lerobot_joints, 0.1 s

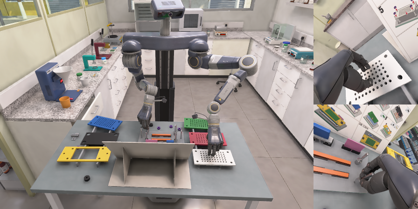R joints 16 -32 -46 127 -47 -74 41, 300 -110 80, 0 0 -100, 94 -34 0, 0, tips 16 37 124, 24 52 125, 6 52 124, -10 43 56, -22 42 51. L joints 52 92 -131 101 25 -35 94, 506 249 77, 5 0 -100, -100 3 -5, 24, tips 15 -27 124, 23 -66 126, 6 -67 125, -10 -40 66, -21 -39 59. Torso joints 690. Base. Camera 1283 -4 854, -85 -4 -52, -3 100 -2
{"right_j1.pos": 16.0, "right_j2.pos": -31.8, "right_j3.pos": -45.8, "right_j4.pos": 127.2, "right_j5.pos": -46.5, "right_j6.pos": -74.0, "right_j7.pos": 40.6, "right_grip.pos": 0, "right_thumb_x.pos": 15.7, "right_thumb_y.pos": 36.9, "right_thumb_z.pos": 123.5, "right_index_x.pos": 23.7, "right_index_y.pos": 52.2, "right_index_z.pos": 124.9, "right_middle_x.pos": 6.2, "right_middle_y.pos": 52.0, "right_middle_z.pos": 124.1, "right_ring_x.pos": -9.9, "right_ring_y.pos": 43.2, "right_ring_z.pos": 56.0, "right_little_x.pos": -21.7, "right_little_y.pos": 41.8, "right_little_z.pos": 51.1, "left_j1.pos": 52.3, "left_j2.pos": 91.6, "left_j3.pos": -131.1, "left_j4.pos": 100.9, "left_j5.pos": 25.2, "left_j6.pos": -35.3, "left_j7.pos": 93.7, "left_grip.pos": 25, "left_thumb_x.pos": 15.0, "left_thumb_y.pos": -27.1, "left_thumb_z.pos": 124.3, "left_index_x.pos": 23.5, "left_index_y.pos": -66.3, "left_index_z.pos": 125.7, "left_middle_x.pos": 6.5, "left_middle_y.pos": -66.6, "left_middle_z.pos": 125.2, "left_ring_x.pos": -9.9, "left_ring_y.pos": -40.3, "left_ring_z.pos": 66.1, "left_little_x.pos": -21.1, "left_little_y.pos": -39.1, "left_little_z.pos": 59.4, "t1.pos": 690.4, "forward.pos": 0.0, "left.pos": 0.0, "turn_left.pos": 0.0}

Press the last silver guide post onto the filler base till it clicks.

{"right_j1.pos": 14.1, "right_j2.pos": -34.1, "right_j3.pos": -44.3, "right_j4.pos": 126.8, "right_j5.pos": -48.8, "right_j6.pos": -70.1, "right_j7.pos": 43.0, "right_grip.pos": 0, "right_thumb_x.pos": 17.1, "right_thumb_y.pos": 47.8, "right_thumb_z.pos": 119.7, "right_index_x.pos": 22.0, "right_index_y.pos": 46.0, "right_index_z.pos": 122.4, "right_middle_x.pos": 5.6, "right_middle_y.pos": 45.4, "right_middle_z.pos": 120.4, "right_ring_x.pos": -10.0, "right_ring_y.pos": 43.5, "right_ring_z.pos": 55.9, "right_little_x.pos": -21.3, "right_little_y.pos": 41.5, "right_little_z.pos": 51.4, "left_j1.pos": 52.3, "left_j2.pos": 91.6, "left_j3.pos": -131.1, "left_j4.pos": 101.0, "left_j5.pos": 25.1, "left_j6.pos": -35.3, "left_j7.pos": 93.7, "left_grip.pos": 25, "left_thumb_x.pos": 14.9, "left_thumb_y.pos": -26.7, "left_thumb_z.pos": 124.3, "left_index_x.pos": 23.4, "left_index_y.pos": -66.8, "left_index_z.pos": 125.3, "left_middle_x.pos": 6.8, "left_middle_y.pos": -67.4, "left_middle_z.pos": 125.2, "left_ring_x.pos": -10.0, "left_ring_y.pos": -40.4, "left_ring_z.pos": 66.2, "left_little_x.pos": -21.6, "left_little_y.pos": -39.0, "left_little_z.pos": 59.5, "t1.pos": 690.4, "forward.pos": 0.0, "left.pos": 0.0, "turn_left.pos": 0.0}
